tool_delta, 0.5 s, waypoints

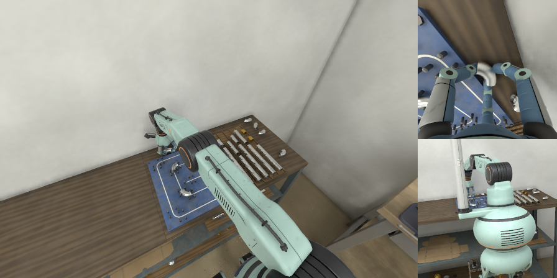R -236 711 611, -4 100 6, 52 -3 85, 27, tips 0 -22 146, 17 10 146, -19 12 147. Base. Camera 1529, 0 71 70, 100 0 0

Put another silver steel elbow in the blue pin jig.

R501494463501500494484t500509497i493496496m511493495
